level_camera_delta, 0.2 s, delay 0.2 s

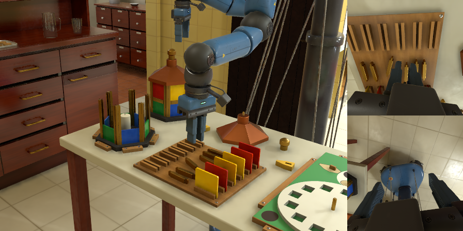R 40 321 1688, 0 100 0, 31 0 95, 94. L 66 460 974, -1 100 0, 81 1 58, 17. Base. Camera 526, 0 38 93, 100 -1 0

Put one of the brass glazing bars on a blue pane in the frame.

R500500500 L536528469499484499500 B500500500
